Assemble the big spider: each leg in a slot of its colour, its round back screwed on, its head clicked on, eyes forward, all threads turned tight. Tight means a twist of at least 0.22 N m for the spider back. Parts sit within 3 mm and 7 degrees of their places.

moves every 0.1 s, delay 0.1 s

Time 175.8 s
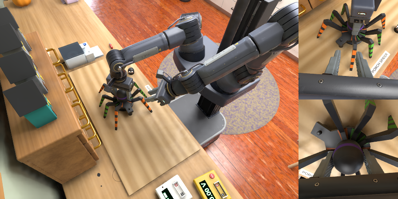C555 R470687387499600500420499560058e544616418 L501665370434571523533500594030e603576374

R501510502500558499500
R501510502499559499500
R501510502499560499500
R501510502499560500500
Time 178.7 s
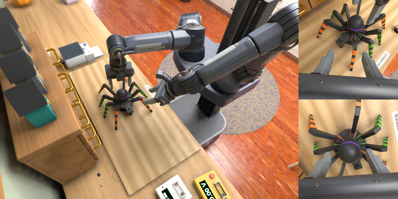C555 R468671394490600501595509531072e552617416 L501665370434571523533500594056e603576374

R490496538504475514500
R490496537504475514500
R490496537504475514500
R491496536504475514500
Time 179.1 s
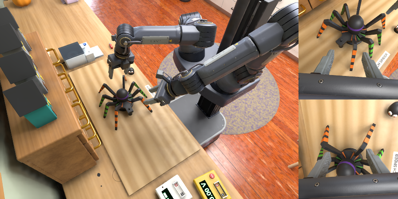C555 R464669409470595499574524563072e562613417 L501665370434571523533500594056e603576374

R491496535504476514500 L498501508499503499500
R490495536504475514500e506486509 L494503519498508498500
R490495535503475514500e501481512 L489505533497514498500
R491495535503475514500e497476517 L484507545495520497500
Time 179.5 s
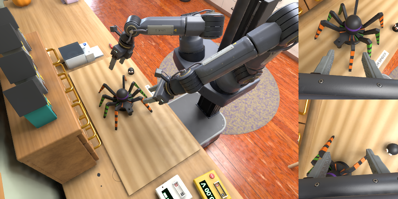C555 R460667423454588490542531585072e565604423 L500666374437573527540501592056e599576374

R492495535504475514500 L482506552494524496500e459506511
R493496534504475514500 L482504554494525495500e457507519
R493496535504475514500 L482502555495525496500e457508524
R493496535505475514500 L483503553495524496500e457510527
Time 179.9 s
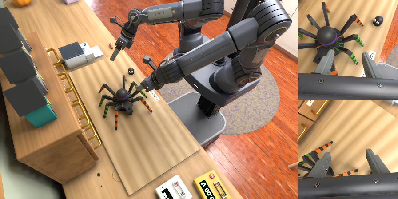C555 R457665437443578476503532595072e561588438 L492668395453579540569504573056e584578383

R493495534505475514500 L482503553495525496500e457513531
R493495534504475514500 L483505552494525496500e457517530
R494496535504474514500 L483511551494524496500e456522532
R494496535504475514500 L484518549495522496500e456526532
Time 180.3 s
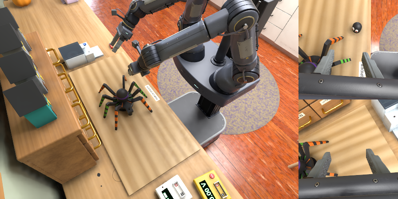C555 R454662451440569459464523590072e548578456 L485669417474584547590504543056e568583399

R495496533504475514500 L486527544496521496500e457531529
R495495534504475514500 L487536538496519497500e459535522
R496496530503478513500 L490537529497514498500e466534518
R497497525503481511500 L493532523498511499500e473531515
